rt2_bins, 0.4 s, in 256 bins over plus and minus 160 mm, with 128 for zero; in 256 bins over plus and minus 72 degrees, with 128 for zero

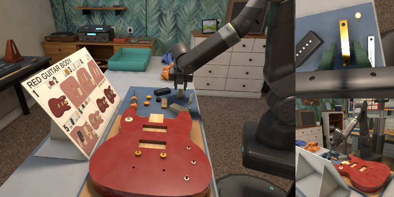R 500 -65 62, 7 -46 -89, -99 -16 0, 34. Camera 307 824 471, 34 -82 -47, -92 -39 0

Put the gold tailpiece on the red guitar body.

0 128 128 127 128 128 128 177
